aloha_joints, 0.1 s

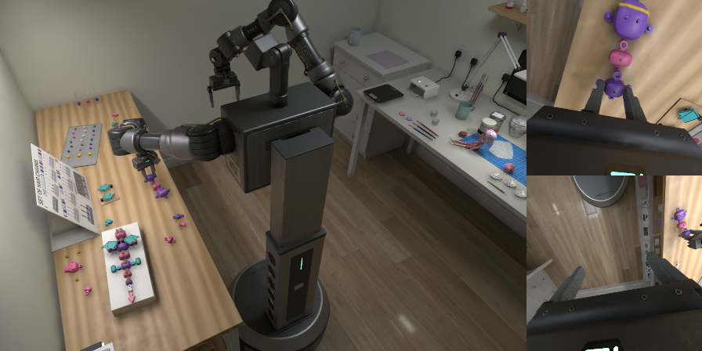R joints 141 -11 -129 99 -33 43 -156, 455 34 417, 0 0 -100, 0 100 0, 110. L joints 71 42 -95 66 -68 -6 130, 557 414 54, 0 0 -100, -27 96 0, 34. Torso joints 827. Base. Camera -897 548 1299, 65 -34 -68, -46 -89 0
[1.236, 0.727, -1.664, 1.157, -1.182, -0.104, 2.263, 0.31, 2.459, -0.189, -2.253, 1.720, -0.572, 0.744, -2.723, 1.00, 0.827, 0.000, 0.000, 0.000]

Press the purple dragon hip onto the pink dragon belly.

[1.216, 0.713, -1.669, 1.124, -1.157, -0.101, 2.236, 0.00, 2.459, -0.189, -2.253, 1.720, -0.572, 0.744, -2.722, 1.00, 0.827, 0.000, 0.000, 0.000]
